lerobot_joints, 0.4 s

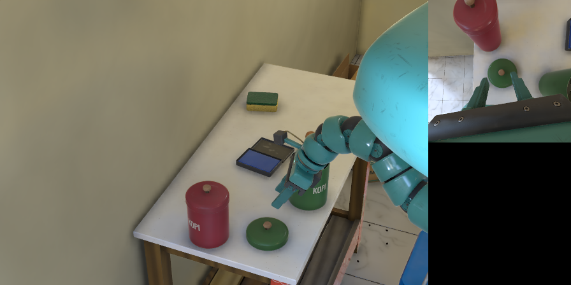R joints -16 2 -5 31 6 -35 151, 568 50 834, 34 37 -87, 73 -68 0, 46. Torso joints 751. Camera -486 782 1921, 71 -38 -59, -49 -87 -3
{"j1.pos": -16.3, "j2.pos": 2.2, "j3.pos": -4.8, "j4.pos": 30.7, "j5.pos": 6.0, "j6.pos": -34.6, "j7.pos": 150.8, "grip.pos": 42, "t1.pos": 751.1}

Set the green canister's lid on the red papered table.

{"done": true}
